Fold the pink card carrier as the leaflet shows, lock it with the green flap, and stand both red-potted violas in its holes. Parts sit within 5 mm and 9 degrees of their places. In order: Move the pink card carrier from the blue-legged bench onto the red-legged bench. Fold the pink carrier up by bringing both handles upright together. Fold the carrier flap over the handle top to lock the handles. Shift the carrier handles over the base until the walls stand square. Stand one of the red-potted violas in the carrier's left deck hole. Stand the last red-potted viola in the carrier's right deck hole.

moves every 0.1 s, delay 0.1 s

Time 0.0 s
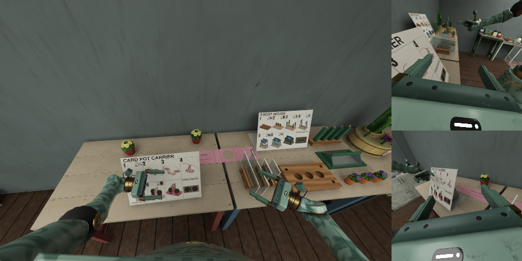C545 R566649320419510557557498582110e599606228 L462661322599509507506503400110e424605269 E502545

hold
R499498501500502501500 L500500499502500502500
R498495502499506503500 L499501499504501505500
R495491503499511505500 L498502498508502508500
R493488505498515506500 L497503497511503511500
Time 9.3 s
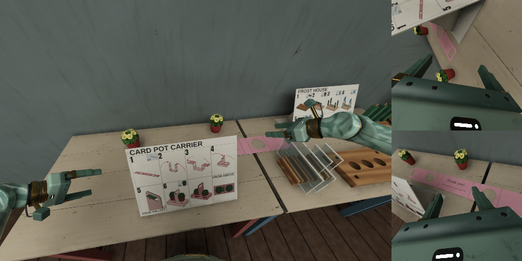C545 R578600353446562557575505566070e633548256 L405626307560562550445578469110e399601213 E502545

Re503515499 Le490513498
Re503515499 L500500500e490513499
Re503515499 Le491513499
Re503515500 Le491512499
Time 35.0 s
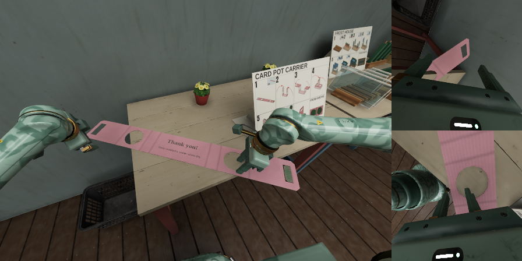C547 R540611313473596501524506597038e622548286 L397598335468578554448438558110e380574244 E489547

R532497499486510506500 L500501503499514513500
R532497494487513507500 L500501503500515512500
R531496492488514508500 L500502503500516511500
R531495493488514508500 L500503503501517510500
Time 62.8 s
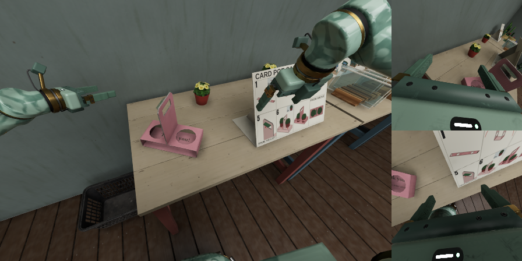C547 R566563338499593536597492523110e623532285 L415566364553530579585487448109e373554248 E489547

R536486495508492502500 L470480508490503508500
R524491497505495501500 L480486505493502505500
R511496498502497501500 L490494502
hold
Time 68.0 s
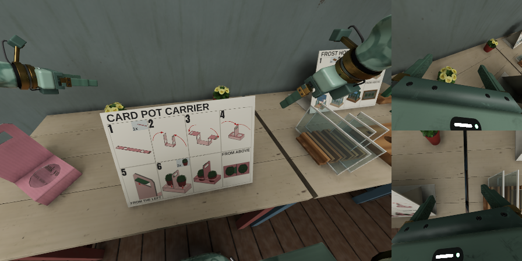C547 R578561340490588547594493534110e633534267 L404560366551545573585488448109e375544254 E489547

R478531535509493506500 L504521494498496504500
R477531536509493506500 L503522494499496504500
R477528537509494506500 L502522494499496503500
R477526539509494507500 L502523494499496503500
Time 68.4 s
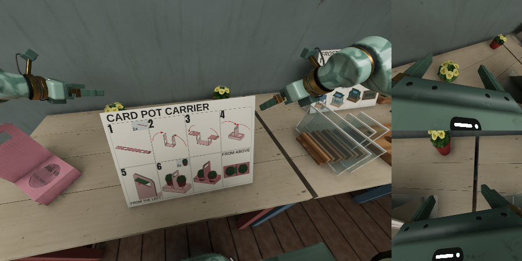C547 R569573354478581554591496542110e631538273 L405569364544550575588492453109e373545251 E489547

R477523541509494506500 L501523494499496503500
R477521542508494506500 L501522494499496503500
R476518544508494505500e480513527 L500522495499496503500
R476515545508495505500 L499523495498496503500
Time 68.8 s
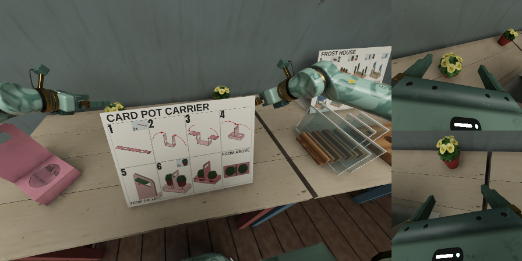C547 R559584370466573560587499549110e625544283 L406578362538552576591495459109e372547249 E489547

R476513545508495505500 L498523495498496503500
R477514543507495505500 L497522495499496503500
R479512539507496504500 L498519495499497502500
R483509532506497504500 L499516496499497502500
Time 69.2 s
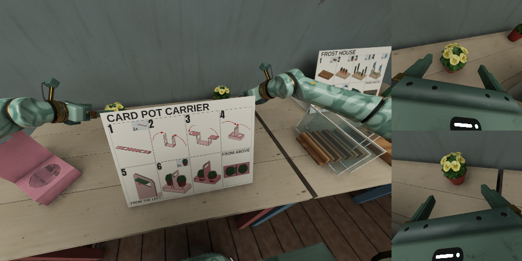C547 R549591389457564564583500556110e614550294 L405588360531556577593498464109e372549247 E489547

R487507524504497503500 L499511497
R492504517503498502500 L499507498500499501500
R496501509 L499504498
R499500503
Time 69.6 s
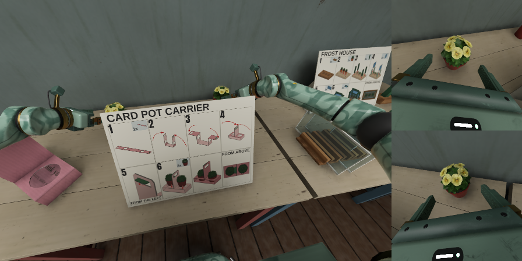C547 R543594400451558565580501560110e605555301 L404594359527557578594500467109e372551247 E489547

R500499500501500500500
hold
hold
R493507508 L504507510
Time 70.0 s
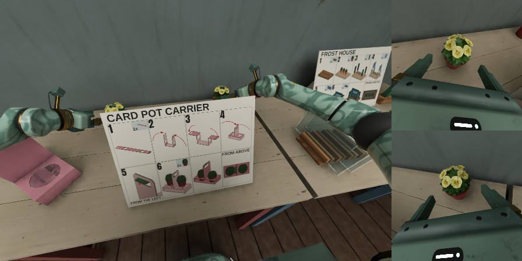C547 R543594401451557566580500560110e604555301 L404594359527557577594500467109e372551247 E489547

R487514516 L508514519
R484519521 L509519525
R485517521 L508516524
R486514517 L508513520
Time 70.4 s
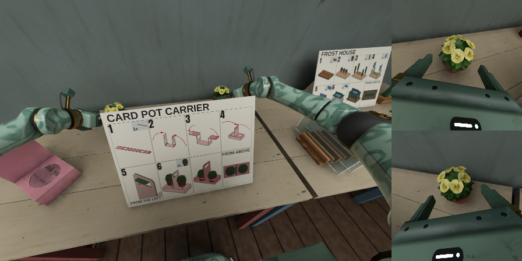C547 R538599406451558565580500560110e596558305 L407599365527557577594500467109e376554253 E489547

R489511514 L506511516
R492509511 L505509513
R494505508 L503506509
R497502504 L501502504500499501500
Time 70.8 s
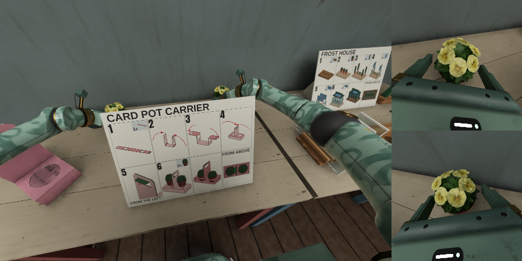C547 R533605412451557565580500560110e585561309 L410605373528557577594500467109e382557260 E489547

hold
hold
hold
hold
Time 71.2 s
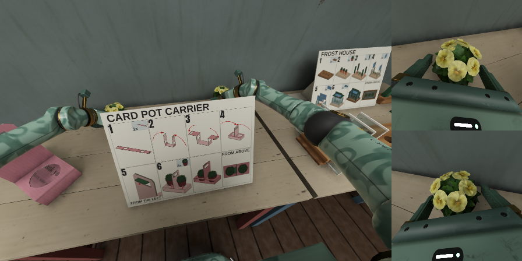C547 R533606414451557566580500560110e582561310 L410605374526558577595500468109e383558262 E489547

R500499500500500500497 L500499500500500500497
hold
L501499500500500500497
hold
R500500499500500500497 L500500499500500500497
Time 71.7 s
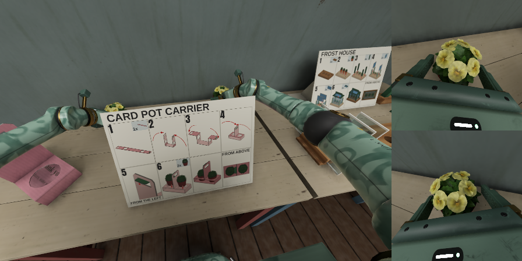C547 R533606414451557566580500560107e582561310 L410605374526558577595500468103e384558262 E489547

hold
R500499499500500500497 L500499499500500500497
hold
R500499500500500500497 L500499499500500500497
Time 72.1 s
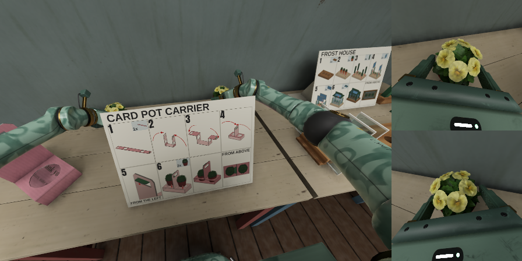C547 R533606414451558566580500560101e582561310 L410606374526558577595500468097e384558262 E489547

hold
R500499499500500500497 L500500500500500500497
R501499499
hold
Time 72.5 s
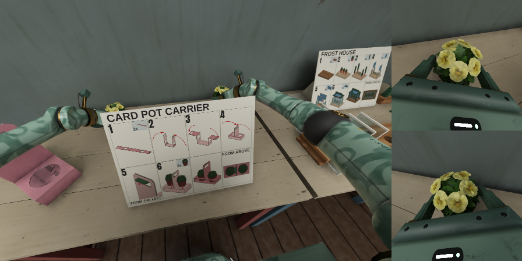C547 R532606414451558566580500560097e582561310 L410605374526558577595500468095e384558262 E489547

hold
R500496500 L500497499
R500491499 L500493499
R499483498 L500486500
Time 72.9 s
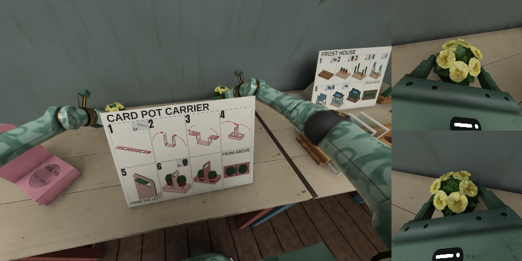C547 R533605414451558565580500560097e582561310 L410605374526558577595500467094e384558262 E489547

R497476495501499500500 L501480499501501500500
R493471490501496500500 L505477499501503500500
R486469482500493500500 L510475499500507500500
R481469477500491500500 L514475499500510499500
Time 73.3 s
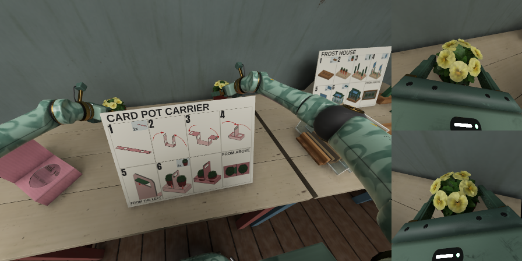C547 R530596411449557564578499562097e586557310 L411598374529557577594500465094e382555261 E489547

R479468474500491501500 L516476499500511499500
R479469474500491500500 L516478500500511500500
R480468474500490500500 L516478500501511500500
R480468475500490500500 L515477501501511500500
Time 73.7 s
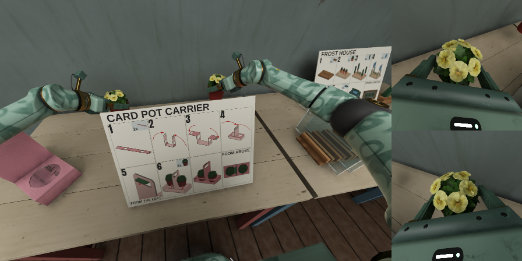C547 R522583401441557557570499572097e593552308 L418588374541558571587500450094e383552263 E489547

R480467475500491501500 L515476502500511500500
R481466476500491501500 L516475502500511500500
R483466476500491500500 L516474503500511500500
R483465476500491500500 L516473504500511500500
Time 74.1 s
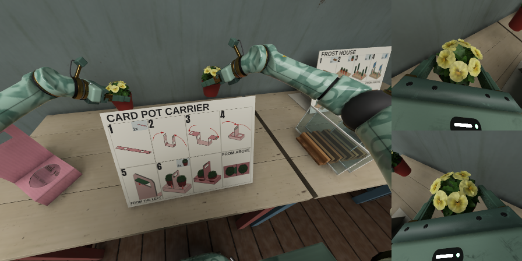C547 R514570391434557549560500580097e595546308 L424579376552557564578500437094e386548268 E489547

R483465476500492500500 L515472504500511500500
R485467478500493500500 L514473504500510500500
R487472481500493500500e499485501 L512476503501509500500
R490478485500494500500e499488501 L510481503501507500500
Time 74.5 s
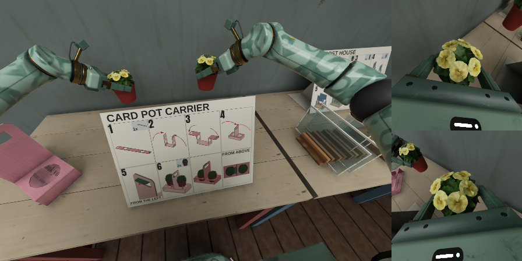C547 R507556382430558542551500586097e596540308 L430568378561557555567500426094e393543274 E489547

R492483489500496501500e499492501 L507486502500505500500
R495489493 L504491501
R498494496500499500500 L502495500500501500500
hold
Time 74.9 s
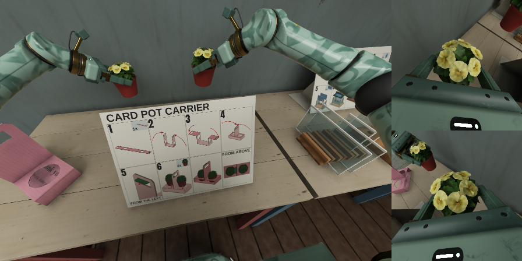C547 R504550378427557538546500589097e595536308 L433563379564557551562500422094e397539278 E489547

hold
hold
B500502500
B499506500
B498513500
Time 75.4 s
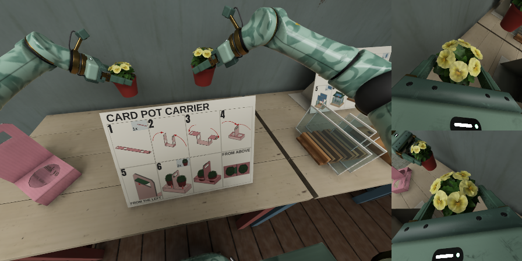C547 R504550378427558538546500589097e595536309 L433563379564558551562500422094e398539278 E489547

B497521501
B495529501
B494535501
B494541501
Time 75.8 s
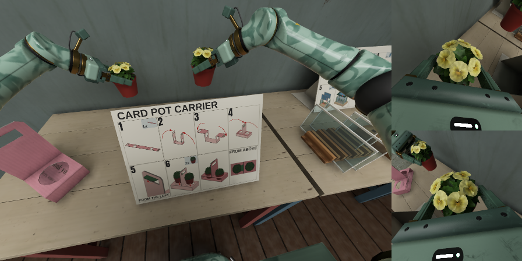C547 R504550378427557538546500589097e595536308 L433563379564558551562500422094e397539278 E489547

B493547501
B492552501
B491555501
B491558501
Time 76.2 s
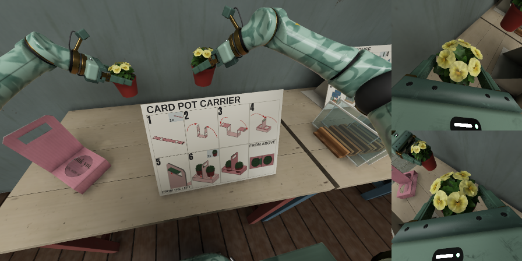C547 R504550378427558538546500589097e595536308 L433563379564558551562500422094e398539278 E489547

B491561501
B490563501
B490564501
L500498498 B490563501
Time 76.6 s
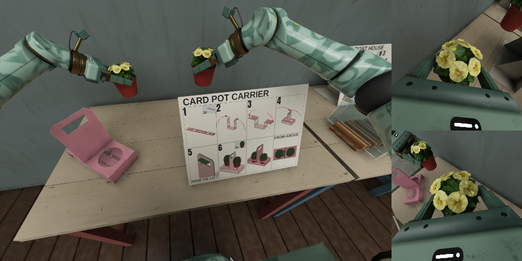C547 R504550378427558538546500589097e595536308 L433563379564558551562500422094e398539278 E489547

B491562502
B491560502
B491557501
B491553501
